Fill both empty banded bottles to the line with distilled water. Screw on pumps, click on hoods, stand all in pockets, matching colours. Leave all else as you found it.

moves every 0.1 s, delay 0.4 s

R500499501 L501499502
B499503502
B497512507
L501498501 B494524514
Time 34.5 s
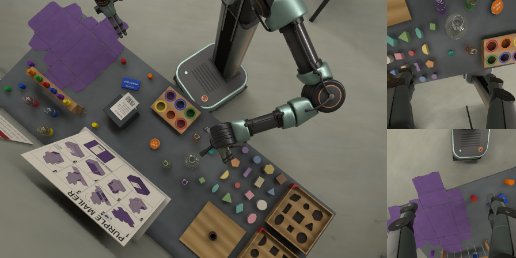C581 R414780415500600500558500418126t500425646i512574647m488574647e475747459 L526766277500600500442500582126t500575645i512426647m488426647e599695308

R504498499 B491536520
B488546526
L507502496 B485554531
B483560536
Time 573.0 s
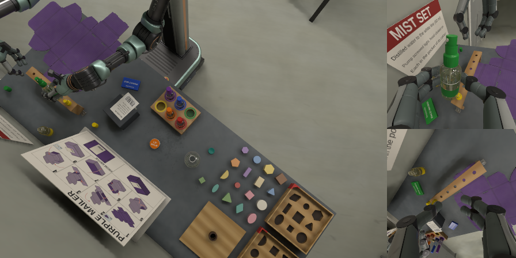C581 R324768357518596479481524595034t500474646i512525646m488525646e358735432 L365759334416554500519530594031t500522644i512474647m488474647e458761391

R479527543506509503500 L535470534
R479528543506508504500 L533472532500500500500
R479528543506508504500 L526478526
R479528544506509504500 L518484519500500500500
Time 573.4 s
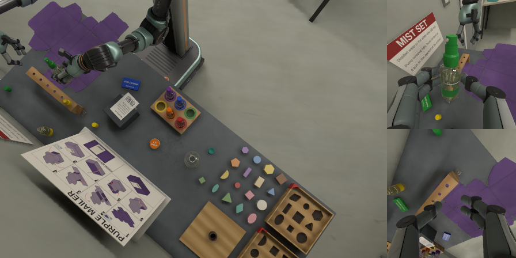C581 R314780374513598487493514599034t500474646i512525646m488525646e355744442 L379746348416554500519530594031t500522644i512474647m488474647e463765399

R480526542506509504500 L510491510
R482524540506508505500 L504496504
R486518532504506504500
R492512522503504503500
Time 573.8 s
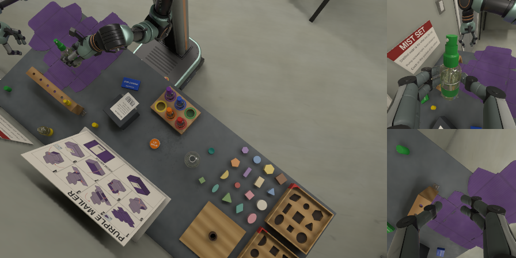C581 R305792392506600494505506600034t500474646i512525646m488525646e353750454 L389737358416554499519530594031t500522644i512474647m488474647e465766403

R496505511
R500501504501501501500
R501499501
hold
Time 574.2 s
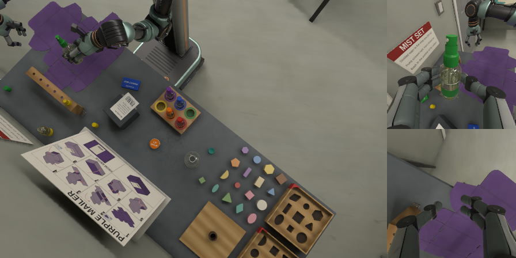C581 R298800405501600500514500599034t500474646i512525646m488525646e351754463 L390736359416555500519530594031t500522644i512474647m488474647e465766403

hold
hold
hold
R501498500
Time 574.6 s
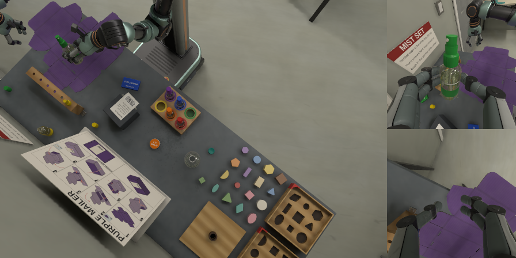C581 R298801406500600501515499599034t500474646i512525646m488525646e352754464 L390737359416555500519530594031t500522644i512474647m488474647e465766402

R501498499
hold
R501499500
hold
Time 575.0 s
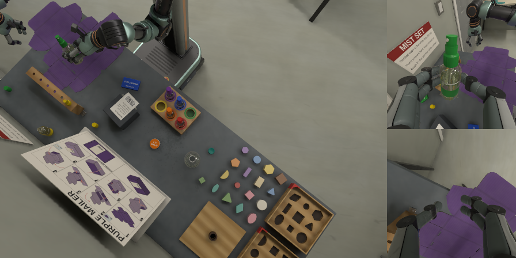C581 R298801406500600501515499599034t500474646i512525646m488525646e352754464 L390736359416555500519530594031t500522644i512474647m488474647e465766402

hold
R501499501
B501501500
B508504500
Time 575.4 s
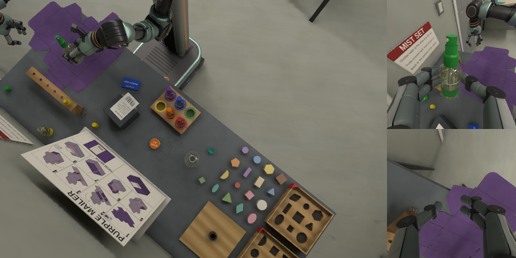C581 R298801406500600501515499599034t500474646i512525646m488525646e352754463 L390736359416555500519530594031t500522644i512474647m488474647e465766402

B520510500
B533517500
B544523500
B552528500
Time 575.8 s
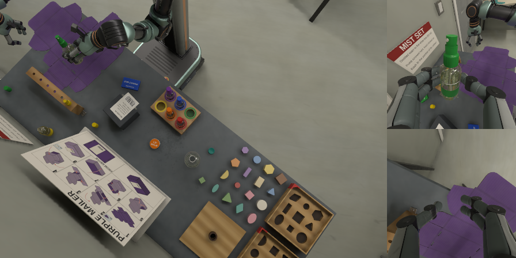C581 R298801405500600500515500599034t500474646i512525646m488525646e351754462 L390736359416554500519530594031t500522644i512474647m488474647e465766401

B558531500
B559531500
B555529500
B551526500
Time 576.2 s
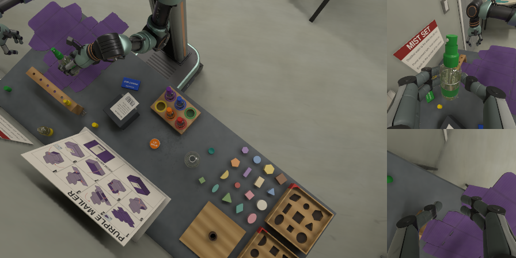C581 R295801390500600500515500599034t500474646i512525646m488525646e349754450 L387736344416555499519530594031t500522644i512474647m488474647e463766389

B542522500
B531516500
B519510500
B507504500
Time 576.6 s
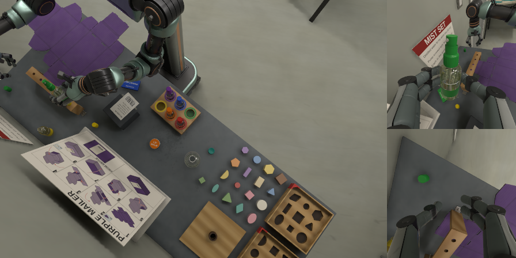C581 R289801360500600501515499599034t500474646i512525646m488525646e343754418 L382737313416555500519529594031t500522644i512474647m488474647e456766357

hold
hold
hold
hold
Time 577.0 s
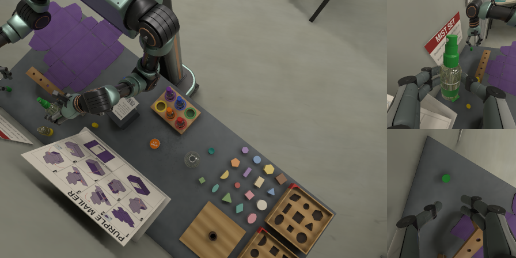C581 R287801350500600501515499599034t500474646i512525646m488525646e342754408 L380737303416554500519529594031t500522644i512474647m488474647e455766347

hold
hold
hold
hold
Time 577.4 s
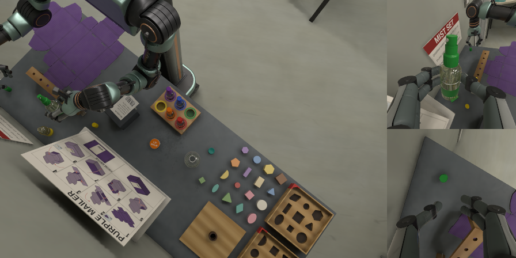C581 R288801352500600500515500599034t500474646i512525646m488525646e342754408 L380736305416554500519530594031t500522644i512474647m488474647e455766348

hold
hold
hold
hold
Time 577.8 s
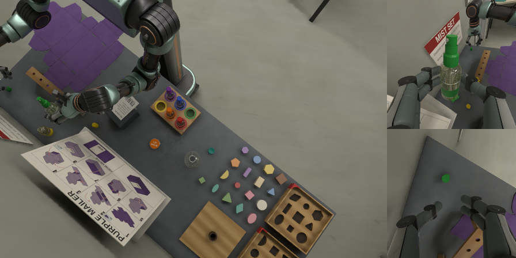C581 R288801351500600501515499599034t500474646i512525646m488525646e342754408 L380736304416555500519530594031t500522644i512474647m488474647e455766347

R496502499
R490506499
R481511498
R475515497500499500500
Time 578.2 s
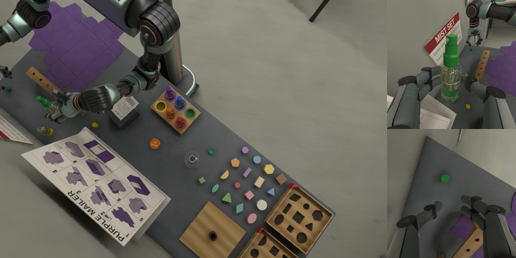C581 R287801351500600501515499599034t500474646i512525646m488525646e342754408 L380737304416555500519530594031t500522644i512474647m488474647e455766347

R478512496
R485508496499500501500
R493503498
hold
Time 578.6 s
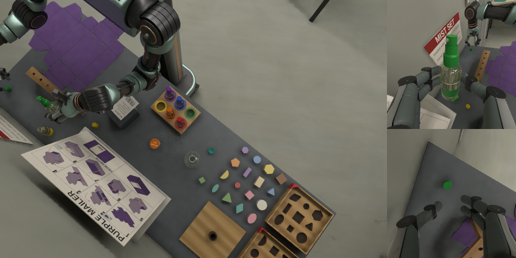C581 R280805350500600501514499599034t500474646i512525646m488525646e337749405 L380736304416554500519530594031t500522644i512474647m488474647e455766347

hold
hold
hold
hold
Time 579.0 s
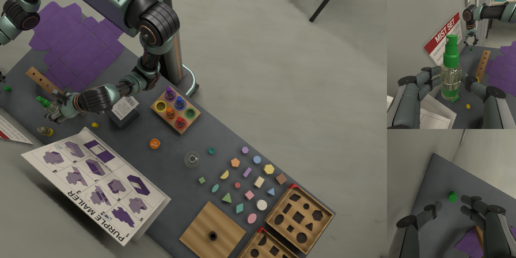C581 R276808348500600500514500599034t500474646i512525646m488525646e335746402 L380737304416555500519530594031t500522644i512474647m488474647e455766347

hold
hold
hold
hold
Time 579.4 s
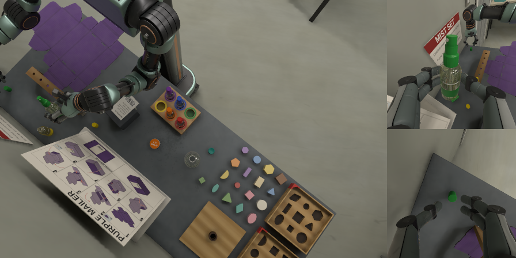C581 R276808348500600500514500599034t500474646i512525646m488525646e335746402 L380736304416555500519530594031t500522644i512474647m488474647e455766347

hold
hold
hold
hold
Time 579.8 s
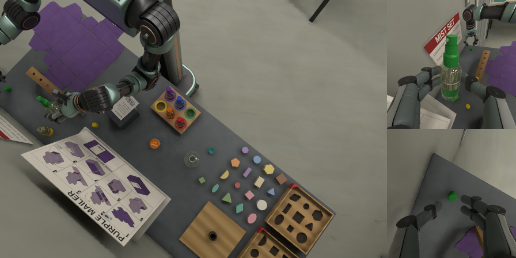C581 R276808348500600500514500599034t500474646i512525646m488525646e335746402 L380736304416555500519530594031t500522644i512474647m488474647e455766347

hold
hold
R501504500
R501512500
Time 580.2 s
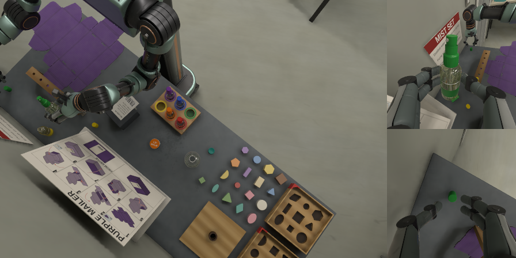C581 R276808348500600500514500599034t500474646i512525646m488525646e335746402 L380736304416555500519530594031t500522644i512474647m488474647e455766347

R501521499
R501526499t500505500i500496500m500496500
R502523500i500495500m500495500
R502515501t500506500
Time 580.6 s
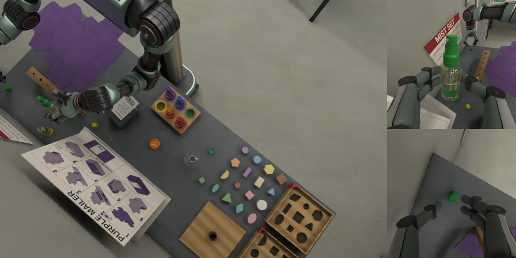C581 R276810348500600500514500599034t500474646i512525646m488525646e335746402 L380736304416555500519530594031t500522644i512474647m488474647e455766347

R501506501t500506500i500495500m500495500
Rt500506500i500495500m500495500
Rt500506500i500495500m500495500
Rt500506500i500495500m500495500
